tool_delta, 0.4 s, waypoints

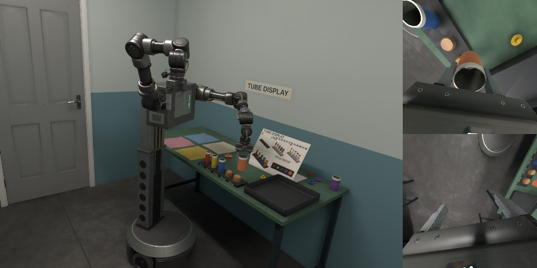R -100 264 1277, 0 100 0, 46 0 89, 110. L 321 684 1684, 0 100 0, 99 0 -16, 58. Base. Camera 1636, 2 30 95, 100 -7 0

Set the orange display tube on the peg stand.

R500500500 L467477515500500501496 B500500500
